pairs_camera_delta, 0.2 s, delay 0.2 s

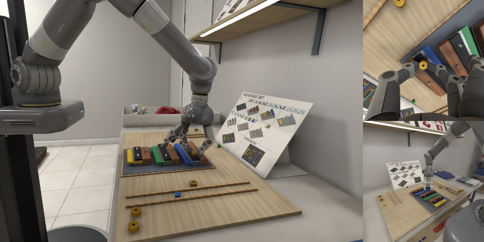R 49 104 727, -8 96 25, -89 -18 41, 19, tips 0 -23 176, 30 111 167, 0 20 178, -30 110 168. Base. Camera 341, 4 -97 -23

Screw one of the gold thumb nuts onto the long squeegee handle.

position x=-1 y=+0 z=+0 rotation rx=-1.7 ry=+49.1 rz=+11.9 grip=-15 thumb thumb_x=+0 thumb_y=+4 thumb_z=-1 index index_x=+0 index_y=+0 index_z=+0 middle middle_x=+0 middle_y=-2 middle_z=+0 | base forward=+0 left=+0 turn_left=+0.0
